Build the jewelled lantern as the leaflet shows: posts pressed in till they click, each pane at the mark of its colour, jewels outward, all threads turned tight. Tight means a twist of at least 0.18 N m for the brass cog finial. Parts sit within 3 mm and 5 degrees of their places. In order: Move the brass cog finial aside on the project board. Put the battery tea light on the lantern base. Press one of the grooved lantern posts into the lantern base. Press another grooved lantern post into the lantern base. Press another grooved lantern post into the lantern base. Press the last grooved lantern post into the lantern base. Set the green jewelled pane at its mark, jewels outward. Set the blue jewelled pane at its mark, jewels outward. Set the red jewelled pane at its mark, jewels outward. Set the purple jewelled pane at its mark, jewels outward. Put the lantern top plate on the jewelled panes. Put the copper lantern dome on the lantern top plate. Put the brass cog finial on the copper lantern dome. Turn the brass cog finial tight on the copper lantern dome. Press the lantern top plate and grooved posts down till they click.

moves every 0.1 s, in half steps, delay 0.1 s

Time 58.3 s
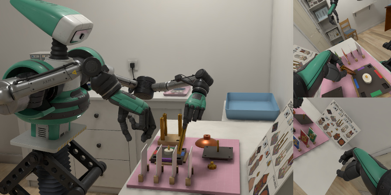C514 R490579471500600499600500501024t515527624i523566625m506566625r490540566l478539560e385551455 L533606569470594485522522595003t515466624i516440626m506455563r490457556l478458551e495585651

hold
L500500500
hold
L500500500
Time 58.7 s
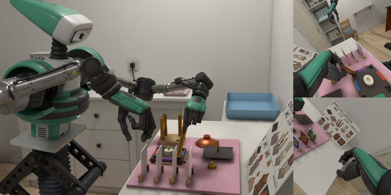C514 R490579471500600499600500501024t515527624i523566625m506566625r490540566l478539560e385551455 L533608568470594485522522595003t515466624i516440626m506455563r490457556l478458551e495586651

L502504504495500503500
L503508505492500506500
L503510505
L504504503
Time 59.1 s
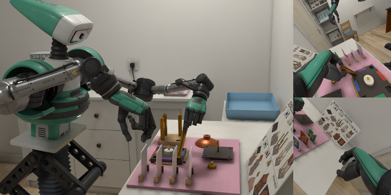C514 R490579471500600499600500501024t515527624i523566625m506566625r490540566l478539560e385551455 L533609568468593482521525594003t515466624i516440626m506455563r490457556l478458551e495587651

L506502503
L506500503
L503498501504500495500
L495496498506500490500
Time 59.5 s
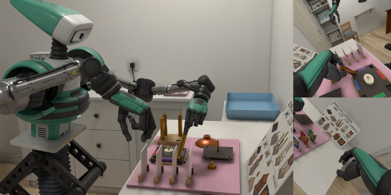C514 R490579471500600499600500501024t515527624i523566625m506566625r490540566l478539560e385551455 L534610569467593482521526594003t515466624i516440626m506455563r490457556l478458551e495588650

L486494494509500484500
L478494489512500480500
L474494485513500477500
L471498484514500475500
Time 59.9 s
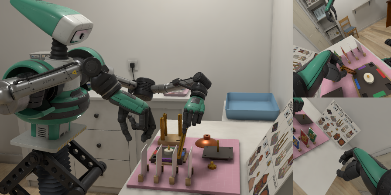C514 R490579471500600499600500501024t515527624i523566625m506566625r490540566l478539560e385551455 L532609568477597488524518596003t515466624i516440626m506455563r490457556l478458551e495587652

L470502482515500476500
L471504484512500480500
L480504488507500487500
L490504494
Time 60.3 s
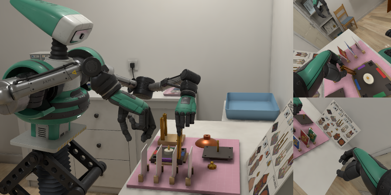C514 R490579471500600499600500501024t515527624i523566625m506566625r490540566l478539560e385551455 L527610564494600497525504597003t515466624i516440626m506455563r490457556l478458551e494586654

hold
hold
hold
L500502500t502481493i503519492m500500501r500500501l500500501
L500506500t504469486i506530485m500500502
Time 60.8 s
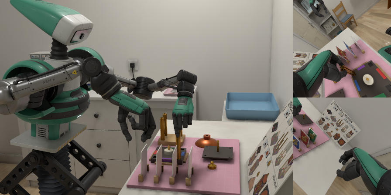C514 R490579471500600499600500501024t515527624i523566625m506566625r490540566l478539560e385551455 L526611564496600498525503597003t515466624i516440626m506455563r490457556l478458551e494586655

L498510501t505463481i508535480m500500501e500496504
L498514501t505463481i508535480
L501518502m500500499r500500499l501500499
L501522502i508536480
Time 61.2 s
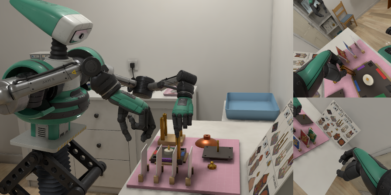C514 R489579471500600499600500501024t515527624i523566625m506566625r490540566l478539560e385551456 L526611564496600498525503597001t515464624i516441625m506455564r490457557l478458552e494585655

L501526502503500501500
L501530502
L502500499500500500500
L503500501501500502500
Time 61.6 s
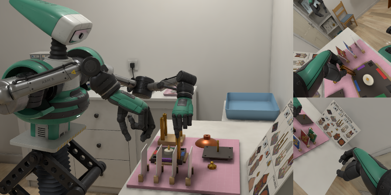C514 R489579471500600499600500501024t515527624i523566625m506566625r490540566l478539560e385551455 L526611563497600497525503597001t515464624i516441625m506456563r490457556l479458551e494585655

hold
hold
hold
hold
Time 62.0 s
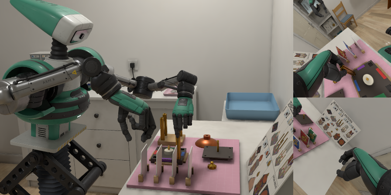C514 R490579471500600499600500501024t515527624i523566625m506566625r490540566l478539560e385551455 L526611564496600498525503597001t516464624i516441625m506456563r490457556l479458551e494585655

L500502500t503469485i506532483
L500502500502500499500t501486495i502514495
L500500500t500501500i500499500
Lt500501500
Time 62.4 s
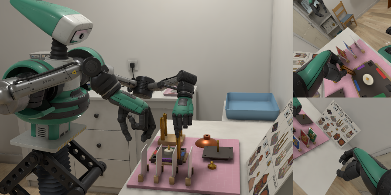C514 R490579471500600499600500501024t515527624i523566625m506566625r490540566l478539560e385551456 L526611564497600498525502597002t515465624i516441625m506456563r490457556l479458551e494585655

L500498500t500501500i500498500
L500496500t500501500i499498500
R500500500 L500484500t500504500i499496500m500500501
L499468503t500510500i499490500m500501505r500502503l500501501
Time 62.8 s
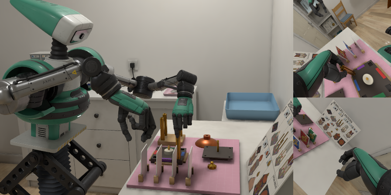C514 R490579471500600499600500501024t515527624i523566625m506566625r490540566l478539560e385551455 L526611564497600499525502597006t515468624i515438626m506456563r490457556l479458551e494585655

L493456526i500492500m500501504r500502506l501502505
L486452555t500506500m500501507r500501505l500502504
L481466583502500499500m500500505r500500503l501502504
L476482599m500500505r500500502l500502503
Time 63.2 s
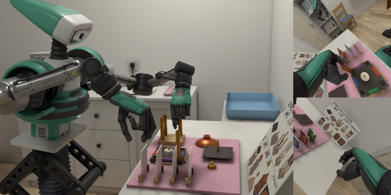C514 R490579471500600499600500501024t515527624i523566625m506566625r490540566l478539560e385551455 L524602571497600498525502597019t515477624i515429626m506457569r490459561l479460555e494582659

L475494606503500501500
L475496606503500501500m500500502r500500502l500500502
L475496606504500498500m500500502r500500502e441468586
L475496606
